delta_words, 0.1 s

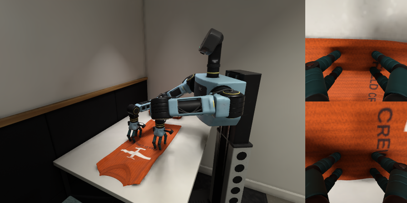R -143 588 964, 0 100 0, -47 0 -88, 57, tips 19 -37 131, 19 37 131, -19 37 131, -19 -37 131. L 34 587 871, 0 100 0, -47 0 -88, 58, tips 18 37 131, 19 -37 131, -19 -37 131, -19 37 131. Base. Camera 606, -1 31 95, 100 3 0

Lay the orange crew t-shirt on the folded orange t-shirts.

R down 3 away 1 open 1i500500500m500501500r500500500 L down 4 open 1t500500500i500500500m500500500r500500500 B500500500
